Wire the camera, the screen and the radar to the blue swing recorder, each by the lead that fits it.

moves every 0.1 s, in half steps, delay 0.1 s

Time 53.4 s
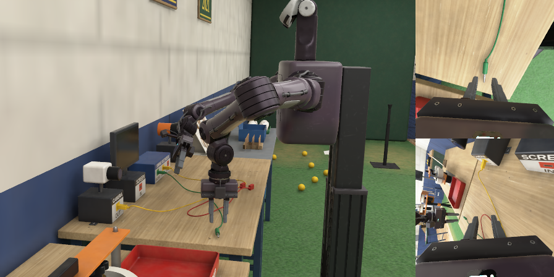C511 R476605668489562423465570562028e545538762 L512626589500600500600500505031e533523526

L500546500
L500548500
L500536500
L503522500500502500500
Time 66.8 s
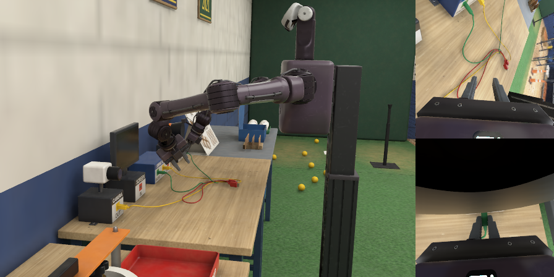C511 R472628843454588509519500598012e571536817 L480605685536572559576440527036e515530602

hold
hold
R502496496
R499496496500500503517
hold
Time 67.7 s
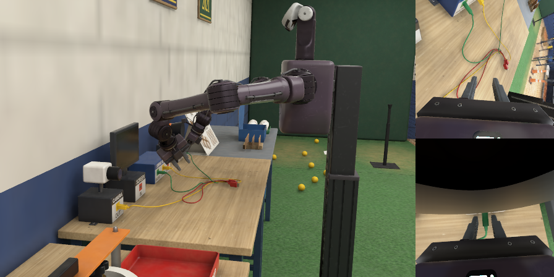C511 R472628843453588509519500598029e572536817 L480605685536572559576440527036e515530601

R516472494500498500500 L550502533500502500500
R523462477496494501500 L577504549497514503500
R524460458490488501500 L594508559494528505500
R519466452483482502500e519480507 L590510554494542508500
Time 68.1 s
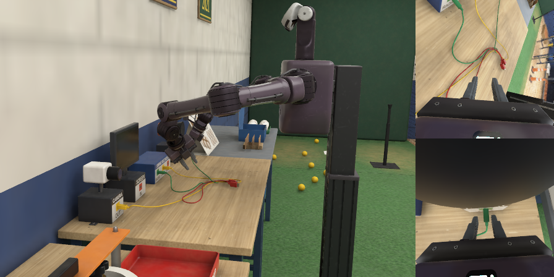C511 R475623841452588507516501599029e577534819 L490606692538573557577441524030e516532600

R513476451479476503506 L576510542492554509500
R509484452477474501500 L559508531492556512500
R508486451477472498500 L549508523492556515500e470468587
R509484450477472498500 L544508517495556515500e477464586
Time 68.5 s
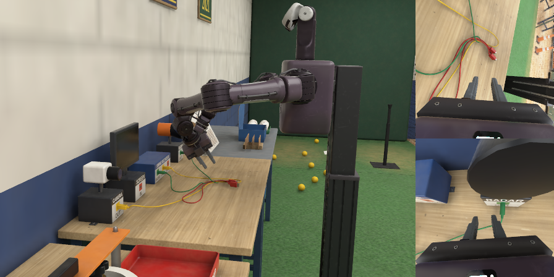C511 R478618831452587486500516599030e581531821 L507608703549579536585448496030e509530615

R511484448476474497500 L540508516495558515500
R512486447478474496500 L536508514498556515500
R512488447478472496500 L530508513498556515500
R512488444478472493500 L527508513499556517500e500462582
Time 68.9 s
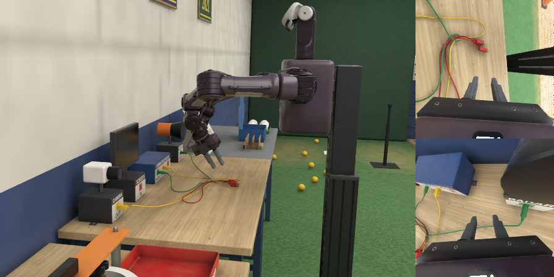C511 R480615820459583462481533592035e576531819 L516610707550586511582458461030e506523633

R513486441478474493500 L526508512502556517500e507452578
R514484437478474490500 L525506510503556516500e511462570
R516484433478474490500 L523506512503556516500e514472568
R515484429481474490500 L520508511506556516500e515474556
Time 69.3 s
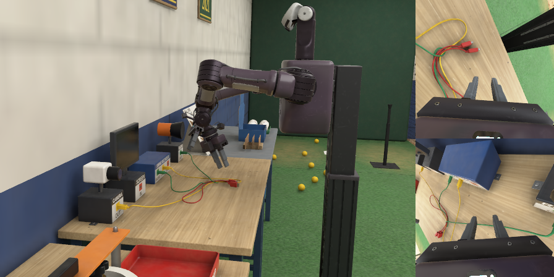C511 R482612808474576441465550579035e566530815 L521612710539592492562467429030e507514649

R517486425482474489500 L519508513509556516500
R515484420482476489500 L520508511509556513500
R514484419485480489500 L519508513511556512500e512494535
R515488420489484491500 L519510515513554512500
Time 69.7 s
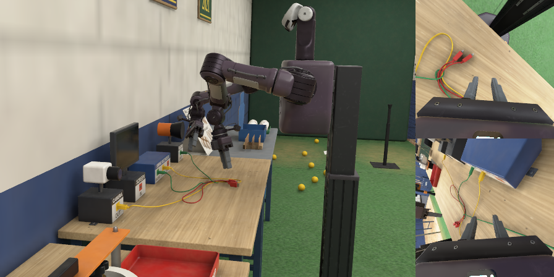C511 R484609792492568427456563563035e555529808 L525614713523596483529477407030e510509660

R515490420492486494500 L519510515513554512500
R514490422493490495500 L519510515515556511500
R512490423 L520510517515556508500
R511492421499498498500 L519514515515556505500
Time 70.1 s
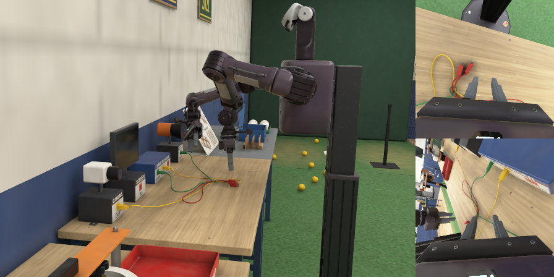C511 R487607775504563422453570554035e552529806 L529617717507599487489488401030e512507664

R508490424 L519516515517554504500
R506490434 L519520515517548504500e505494509
R504492444 L519524515513538502500e506504516
R504496459 L516526512507522502500
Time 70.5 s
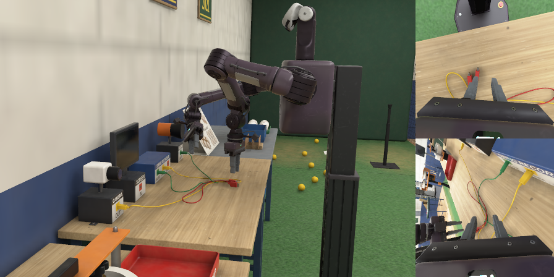C511 R488606760505562422453570553035e557533809 L533620721500600497450498413030e514505667

R505496475 L511524506503508500500
L506516500
R502498496
hold
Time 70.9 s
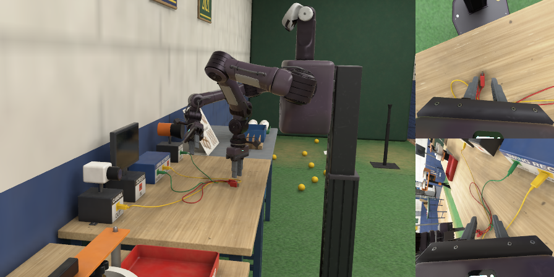C511 R488605754505562422453571553035e558535810 L535626723500600500442500419030e514508670

hold
R503498497
hold
L503500500500494500491
